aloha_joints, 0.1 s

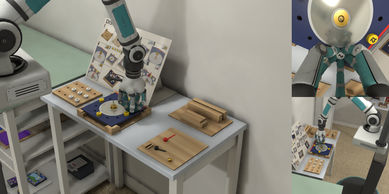R joints 0 52 108 13 22 2, 532 19 46, -2 8 -100, 97 -24 -4, 15, tips 0 -16 146, 16 -4 146, 9 13 145, -9 12 145, -14 -5 145. Torso joints 787. Base. Camera -260 -1207 923, 50 71 -49, 81 -58 -1
[0.004, 0.901, 1.889, 0.220, 0.384, 0.038, 0.10, 0.000, -0.016, 0.146, 0.016, -0.004, 0.146, 0.009, 0.013, 0.145, -0.009, 0.012, 0.145, -0.014, -0.005, 0.145, 0.787, 0.000, 0.000, 0.000]

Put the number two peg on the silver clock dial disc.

[0.002, 0.910, 1.882, 0.228, 0.385, 0.033, 0.00, 0.000, -0.005, 0.140, -0.001, 0.001, 0.137, 0.000, 0.001, 0.137, 0.000, -0.001, 0.136, 0.001, 0.000, 0.136, 0.787, 0.000, 0.000, 0.000]
